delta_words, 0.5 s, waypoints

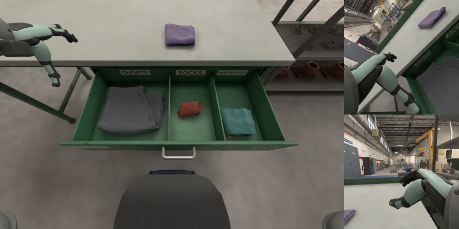R 365 127 444, -63 52 57, 41 -40 82, 50, tips 13 8 104, 17 70 105, 3 71 105. L -267 213 245, 0 100 9, 2 9 -100, 81, tips 13 31 89, 18 -110 90, 3 -110 91. Base. Head 0 45. Camera 549, 0 91 42, 100 0 0

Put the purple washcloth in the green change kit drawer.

R left 184 down 70 away 62 tipnear 17 ccw 13 tipright 13 close 1t500500500i500500500m500500500 L left 1 tipaway 0t499501500i500500500m500500500 B500500500
